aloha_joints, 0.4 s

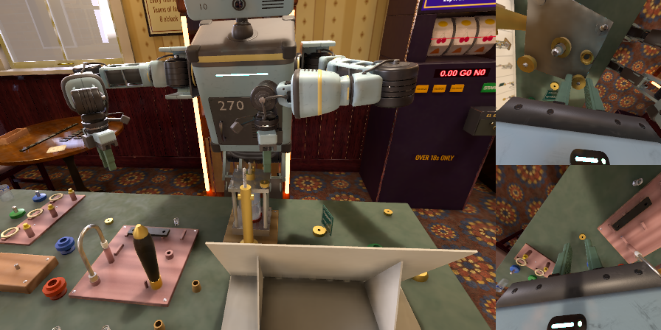R joints 118 88 -102 126 -92 87 -110, 346 -419 962, 0 0 -100, 53 85 0, 26. L joints 112 31 -95 127 89 -86 -165, 344 90 967, 0 0 -100, -99 -15 0, 25. Torso joints 454. Base. Camera 1042 137 1346, -87 -13 -47, -12 99 -5
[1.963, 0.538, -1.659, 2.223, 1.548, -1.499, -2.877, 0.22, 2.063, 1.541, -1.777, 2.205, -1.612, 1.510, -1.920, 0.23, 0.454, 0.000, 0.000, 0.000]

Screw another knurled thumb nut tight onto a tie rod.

[1.965, 0.539, -1.658, 2.223, 1.550, -1.500, -2.877, 0.36, 2.063, 1.541, -1.778, 2.205, -1.613, 1.510, -1.920, 0.23, 0.454, 0.000, 0.000, 0.000]
